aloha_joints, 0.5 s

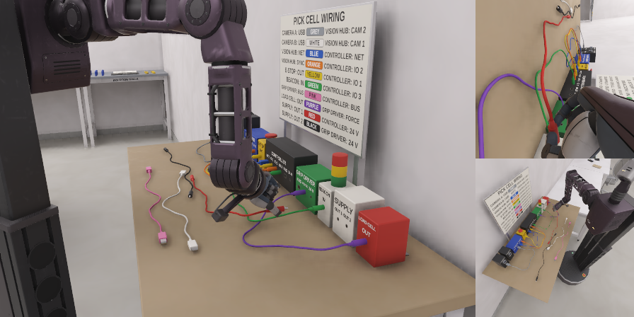R joints 1 94 -98 89 -95 -63 127, 180 -537 64, 49 -49 -72, 71 71 1, 3, tips 14 28 90, 15 48 92, 5 38 53, -8 36 47, -18 35 43. Torso joints 802. Base. Camera -492 -878 417, 80 52 -30, 54 -84 -2
[0.009, 1.645, -1.709, 1.560, -1.660, -1.097, 2.218, 0.03, 0.014, 0.028, 0.090, 0.015, 0.048, 0.092, 0.005, 0.038, 0.053, -0.008, 0.036, 0.047, -0.018, 0.035, 0.043, 0.802, 0.000, 0.000, 0.000]

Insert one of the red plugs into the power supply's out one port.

[0.010, 1.652, -1.708, 1.578, -1.654, -1.095, 2.203, 0.00, 0.015, 0.033, 0.088, 0.016, 0.044, 0.090, 0.005, 0.037, 0.053, -0.009, 0.036, 0.046, -0.018, 0.035, 0.043, 0.802, -0.015, -0.043, 0.080]
